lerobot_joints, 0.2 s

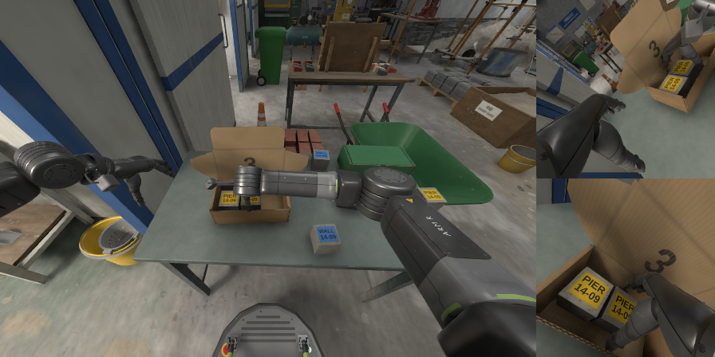R joints 75 8 -90 92 36 -84 85, 490 69 82, 0 0 -100, 100 3 0, 96, tips 16 -12 123, 21 105 124, 3 109 125, -13 107 122, -28 103 103. L joints 61 84 -59 118 79 -50 12, 441 334 191, 8 -4 -100, -91 41 -9, 96, tips 15 12 123, 21 -104 125, 4 -107 126, -13 -107 122, -28 -105 102. Torso joints 289. Base. Head 0 45. Camera 96 3 600, 68 0 -73, 0 -100 0
{"right_j1.pos": 75.3, "right_j2.pos": 8.2, "right_j3.pos": -89.9, "right_j4.pos": 92.2, "right_j5.pos": 35.9, "right_j6.pos": -84.0, "right_j7.pos": 85.0, "right_grip.pos": 100, "right_thumb_x.pos": 15.6, "right_thumb_y.pos": -11.9, "right_thumb_z.pos": 123.1, "right_index_x.pos": 21.4, "right_index_y.pos": 105.4, "right_index_z.pos": 124.3, "right_middle_x.pos": 3.4, "right_middle_y.pos": 109.2, "right_middle_z.pos": 124.8, "right_ring_x.pos": -12.8, "right_ring_y.pos": 107.2, "right_ring_z.pos": 121.7, "right_little_x.pos": -27.6, "right_little_y.pos": 102.8, "right_little_z.pos": 103.1, "left_j1.pos": 61.2, "left_j2.pos": 83.9, "left_j3.pos": -58.9, "left_j4.pos": 118.5, "left_j5.pos": 79.4, "left_j6.pos": -50.1, "left_j7.pos": 11.8, "left_grip.pos": 100, "left_thumb_x.pos": 14.7, "left_thumb_y.pos": 11.8, "left_thumb_z.pos": 122.7, "left_index_x.pos": 21.2, "left_index_y.pos": -103.8, "left_index_z.pos": 124.9, "left_middle_x.pos": 4.0, "left_middle_y.pos": -106.5, "left_middle_z.pos": 125.6, "left_ring_x.pos": -12.8, "left_ring_y.pos": -106.9, "left_ring_z.pos": 121.7, "left_little_x.pos": -28.3, "left_little_y.pos": -104.6, "left_little_z.pos": 102.1, "t1.pos": 289.5, "forward.pos": 0.0, "left.pos": 0.0, "turn_left.pos": 0.0, "pan.pos": 0.0, "tilt.pos": 44.5}

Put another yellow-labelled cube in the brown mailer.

{"right_j1.pos": 79.8, "right_j2.pos": 9.1, "right_j3.pos": -86.2, "right_j4.pos": 96.3, "right_j5.pos": 41.0, "right_j6.pos": -89.1, "right_j7.pos": 83.8, "right_grip.pos": 100, "right_thumb_x.pos": 16.3, "right_thumb_y.pos": -24.8, "right_thumb_z.pos": 118.3, "right_index_x.pos": 21.2, "right_index_y.pos": 104.7, "right_index_z.pos": 124.3, "right_middle_x.pos": 2.9, "right_middle_y.pos": 114.5, "right_middle_z.pos": 123.8, "right_ring_x.pos": -12.7, "right_ring_y.pos": 106.4, "right_ring_z.pos": 121.6, "right_little_x.pos": -27.8, "right_little_y.pos": 104.4, "right_little_z.pos": 102.6, "left_j1.pos": 61.2, "left_j2.pos": 83.9, "left_j3.pos": -58.9, "left_j4.pos": 118.5, "left_j5.pos": 79.3, "left_j6.pos": -50.1, "left_j7.pos": 11.8, "left_grip.pos": 100, "left_thumb_x.pos": 14.8, "left_thumb_y.pos": 12.0, "left_thumb_z.pos": 122.6, "left_index_x.pos": 21.2, "left_index_y.pos": -105.7, "left_index_z.pos": 124.7, "left_middle_x.pos": 4.0, "left_middle_y.pos": -106.4, "left_middle_z.pos": 125.1, "left_ring_x.pos": -12.6, "left_ring_y.pos": -106.5, "left_ring_z.pos": 121.6, "left_little_x.pos": -27.9, "left_little_y.pos": -104.2, "left_little_z.pos": 102.3, "t1.pos": 289.6, "forward.pos": 0.0, "left.pos": -0.1, "turn_left.pos": 0.0, "pan.pos": 0.0, "tilt.pos": 44.5}
